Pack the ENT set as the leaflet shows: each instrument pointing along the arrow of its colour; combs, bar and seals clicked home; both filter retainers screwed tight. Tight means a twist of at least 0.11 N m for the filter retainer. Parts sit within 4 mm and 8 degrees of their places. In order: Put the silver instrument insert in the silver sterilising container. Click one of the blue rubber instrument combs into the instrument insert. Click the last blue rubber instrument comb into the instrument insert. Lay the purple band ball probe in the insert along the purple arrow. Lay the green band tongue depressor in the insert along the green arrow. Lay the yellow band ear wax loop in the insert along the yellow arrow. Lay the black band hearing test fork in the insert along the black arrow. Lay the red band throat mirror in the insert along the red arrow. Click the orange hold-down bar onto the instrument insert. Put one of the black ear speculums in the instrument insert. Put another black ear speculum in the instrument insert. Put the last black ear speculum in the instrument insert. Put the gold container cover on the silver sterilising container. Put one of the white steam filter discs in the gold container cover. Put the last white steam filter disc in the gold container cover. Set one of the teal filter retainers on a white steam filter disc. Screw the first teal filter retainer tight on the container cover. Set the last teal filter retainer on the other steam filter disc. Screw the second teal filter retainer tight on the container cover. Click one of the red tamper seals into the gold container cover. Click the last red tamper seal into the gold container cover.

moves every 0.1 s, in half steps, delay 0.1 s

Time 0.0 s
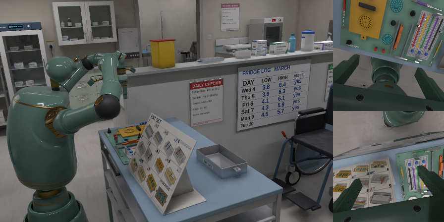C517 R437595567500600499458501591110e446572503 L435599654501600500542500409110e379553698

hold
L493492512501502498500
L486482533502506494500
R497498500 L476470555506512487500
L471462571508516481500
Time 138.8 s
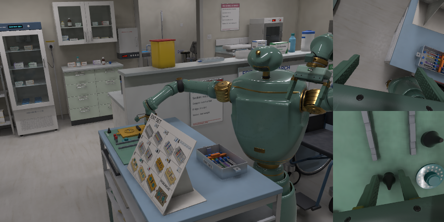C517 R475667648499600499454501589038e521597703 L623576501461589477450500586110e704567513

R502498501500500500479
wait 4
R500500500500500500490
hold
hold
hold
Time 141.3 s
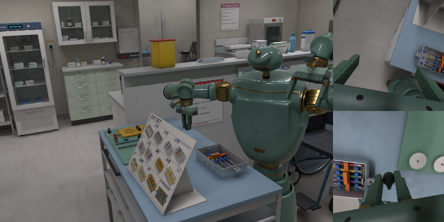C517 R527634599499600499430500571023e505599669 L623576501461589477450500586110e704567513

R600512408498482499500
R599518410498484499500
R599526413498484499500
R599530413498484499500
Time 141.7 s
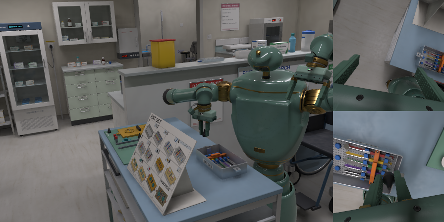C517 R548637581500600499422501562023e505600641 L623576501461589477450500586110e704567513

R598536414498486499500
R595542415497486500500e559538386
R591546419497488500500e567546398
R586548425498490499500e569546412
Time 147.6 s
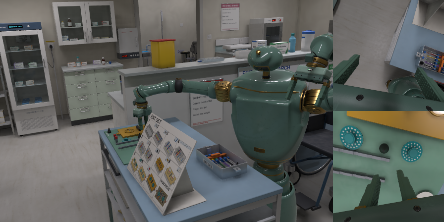C517 R460650655500600498568501573033e519597700 L623576501461589477450500586110e704567513

R470542527500512503500
R490530510502506501500
R497512500502502501500
hold
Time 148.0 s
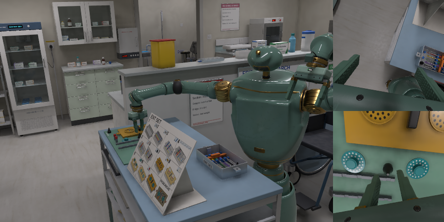C517 R454657660500600499574501567033e517598697 L623576501461589477450500586110e704567513

hold
R500518500
R500536497
R500542497
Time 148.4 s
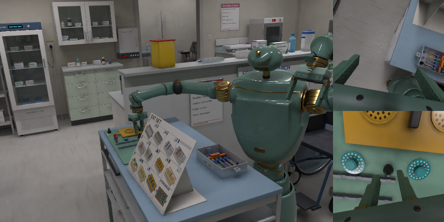C517 R454659660499600499574501567033e517599697 L623576501461589477450500586110e704567513

R500534500
R502524501
R502516501
R502508501
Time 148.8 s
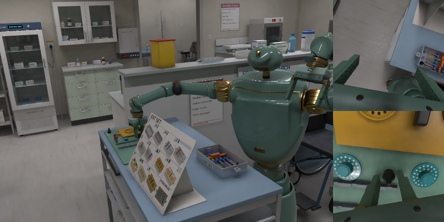C517 R454666659499600499574501567033e516600696 L623576501461589477450500586110e704567513

R500502500
hold
R500498500499500502484
hold
R502500501
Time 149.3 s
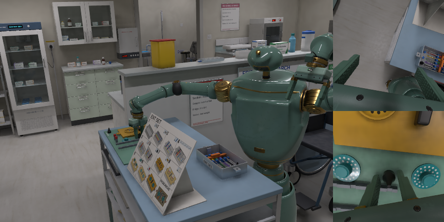C517 R454667659499600499574502567028e516600696 L623576501461589477450500586110e704567513

hold
hold
hold
R500472500500500500490
R503444497
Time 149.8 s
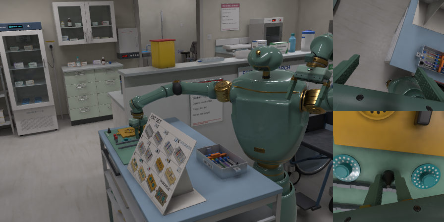C517 R454667659499600499574502567023e517600697 L623576501461589477450500586110e704567513

R515420484500498500500
R532414467501494498500
R556438440501492498500
R575470419501488498500
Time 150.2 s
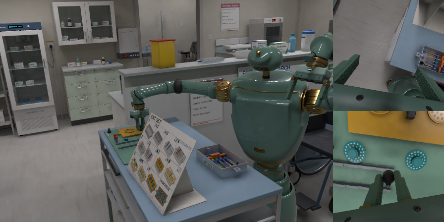C517 R458650655498600499572502569023e518597698 L623576501461589477450500586110e704567513

R587494408500486497500
R589502405498484499500
R591504404498484499500
R591502404500482497500
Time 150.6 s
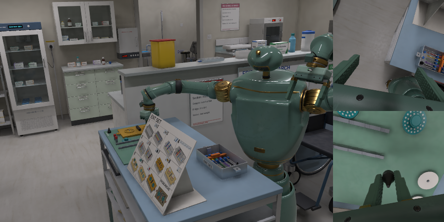C517 R476649636498600499565502576023e517597698 L623576501461589477450500586110e704567513

R589502402500482497500
R588504404498482499500e470514442
R589504405498480499500
R589500405498480499500
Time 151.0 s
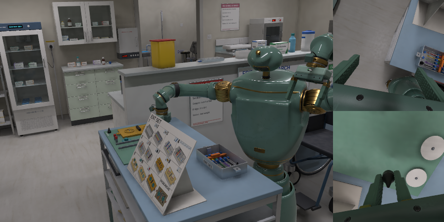C517 R494650616499600499555502584023e512601689 L623576501461589477450500586110e704567513

R591502406501480498500
R589502405500480500500
R588502407498480499500
R588502407498480499500
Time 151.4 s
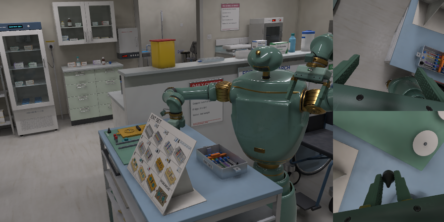C517 R513650596499600499542501591023e506604671 L623576501461589477450500586110e704567513

R588502407498480499500
R588500407498480499500
R590500408500482500500
R588502407500484500500
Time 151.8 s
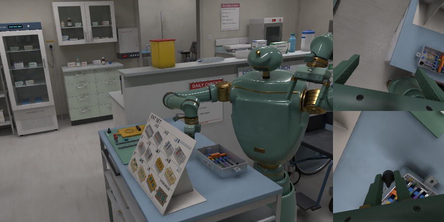C517 R531651577500600499528501596023e504606647 L623576501461589477450500586110e704567513

R588502407498484499500
R588502407498486499500
R586502410497486500500
R581504416497488500500
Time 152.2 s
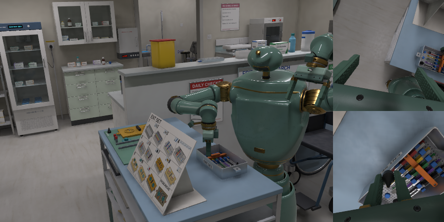C517 R549651557500600500518500598023e511606622 L623576501461589477450500586110e704567513

R564508433497492500500
R542514454498496499500
R520512478498498499500
hold
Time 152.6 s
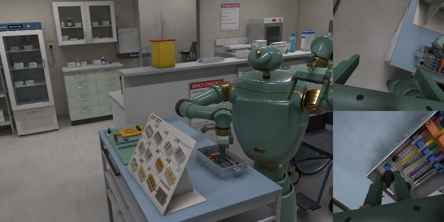C517 R561653545500600500512500599023e521607606 L623576501461589477450500586110e704567513

hold
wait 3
R499500502
hold
R499500502
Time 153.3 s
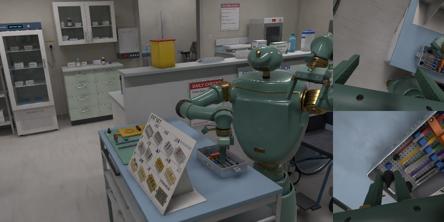C517 R561654545501600499512501599023e521607605 L623576501461589477450500586110e704567513

R499498502
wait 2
R500520500
R500540500498500499500
R502548501
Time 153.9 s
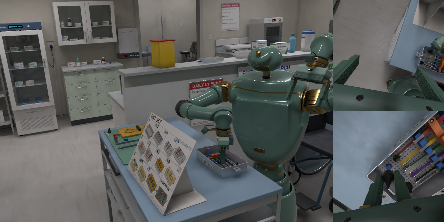C517 R561655544501600499512501599023e521608605 L623576501461589477450500586110e704567513

R500540503
R500532503
R500522500
R500516500e504520501
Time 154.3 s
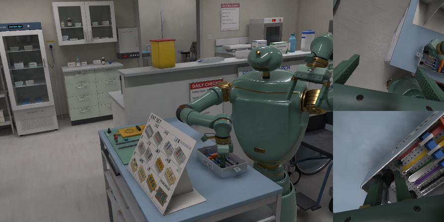C517 R561664545501600499512501599023e522615606 L623576501461589477450500586110e704567513

R502510501
R502506501
hold
R500500500
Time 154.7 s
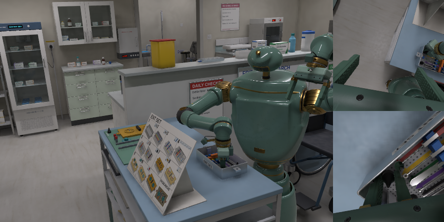C517 R561666544501600498512501599023e522618607 L623576501461589477450500586110e704567513

hold
R499498502500500500510
R500498503500500500505
hold
hold
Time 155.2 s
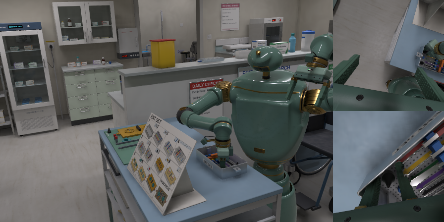C517 R561666544501600498512501599031e522618607 L623576501461589477450500586110e704567513

hold
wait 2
R500482500
R500464500
R500444500
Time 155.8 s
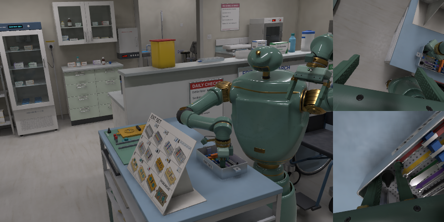C517 R561665545501600499512501599028e522617607 L623576501461589477450500586110e704567513

R496432505
R473422524500500503500
R444422550502500507510
R422436571501502508500
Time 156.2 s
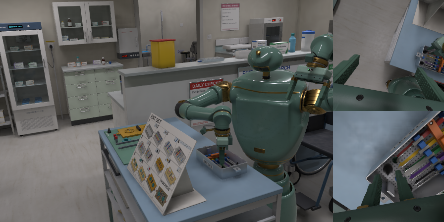C517 R559652546500600498512502599028e519607607 L624576500461589477450500586110e704567513

R408454582502502510500
R403466589504502511500e452478600
R401472590504502511500
R401474590503502513500
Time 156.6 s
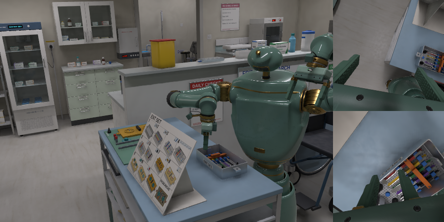C517 R541642562493600499513502599038e509598625 L623576501461589477450500586110e704567513

R400476592503502515500
R399478593503502515500
R399480590504504514500
R399484590506504515500
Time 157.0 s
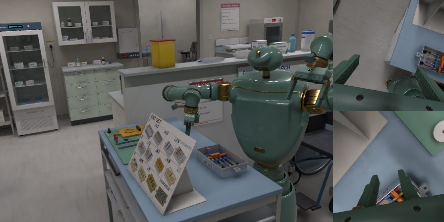C517 R521636581483599500515503599038e504595648 L623576501461589477450500586110e704567513

R397486592505502517500
R399488593503502518500
R399492593503504518500
R399494593506504518500
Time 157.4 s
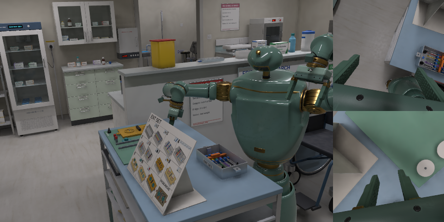C517 R500633600473596502516502599038e505596669 L623576501461589477450500586110e704567513

R399496593506504518500
R399498593503502518500
R399500593503502518500
R399504593505504519500
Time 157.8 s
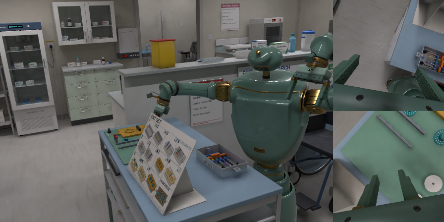C517 R479633618461592505519502598038e510598685 L623576501461589477450500586110e704567513

R398506595505504519500
R398508595503502518500
R401510594505502517500
R402512593505502517500
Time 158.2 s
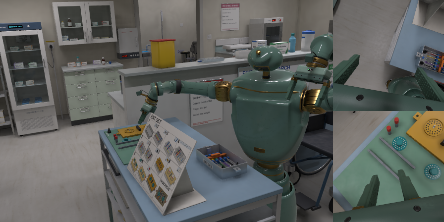C517 R458634637451587509520502598038e517597697 L623576501461589477450500586110e704567513

R400514592503502518500
R402518593503502518500
R402520593505502517500
R402522593505502517500
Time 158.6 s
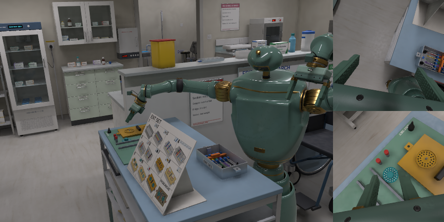C517 R438637656442580512522502598038e520596701 L623576501461589477450500586110e704567513

R402524593503502515500
R402526593504502514500
R406530591504502514500
R412540583503500513500
